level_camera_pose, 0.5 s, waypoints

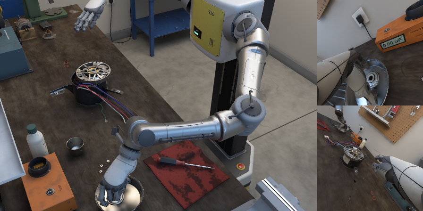R -290 741 1410, -9 98 -16, -46 -18 -87, 41, tips 30 103 103, 29 153 106, 5 165 110, -19 151 111. L -142 904 619, -5 100 -7, 53 9 84, 45, tips 12 -6 126, 16 -87 128, 7 -47 74, -11 -45 66. Camera 1810, 0 65 76, 100 0 0
R427685603491598484454482413041t500500500i500500500m500500500r500500500 L465726405495600493553509584045t500500500i500500500m500500500r500500500

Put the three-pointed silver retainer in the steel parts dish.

R427685602491598484454482413040t500501498i500501498m500501499r499505495 L464707410495600492553509584019t504480496i501515495m500500507r500501506
